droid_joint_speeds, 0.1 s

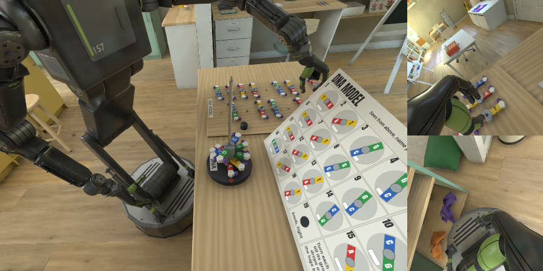R joints -34 18 -16 75 68 -20 40, 120 -144 545, 10 87 -48, 43 -47 -77, 96, tips 15 -12 123, 21 106 124, 4 106 125, -13 107 122, -28 104 102. L joints 82 52 -102 77 54 -50 73, 616 376 901, 4 -8 -100, -89 -46 0, 29, tips 15 -25 124, 24 -69 125, 6 -69 125, -10 -41 66, -21 -39 59. Torso joints 460. Base. Camera 620 -331 1307, -41 57 -71, 85 52 -8

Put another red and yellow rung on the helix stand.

[-0.14, -0.09, 0.23, 0.21, -0.29, -0.17, 0.12, 0.00, 0.000, 0.000, 0.000, 0.000, 0.000, 0.000, 0.000, 0.000, 0.000, 0.000, 0.000, 0.000, 0.000, 0.000, 0.000, -0.10, -0.16, 0.01, -0.67, 0.22, 0.23, -0.34, 0.70, 0.000, 0.000, 0.000, 0.000, 0.000, 0.000, 0.000, 0.000, 0.000, 0.000, 0.000, 0.000, 0.000, 0.000, 0.000, -0.036, 0.000, 0.000, 0.00]
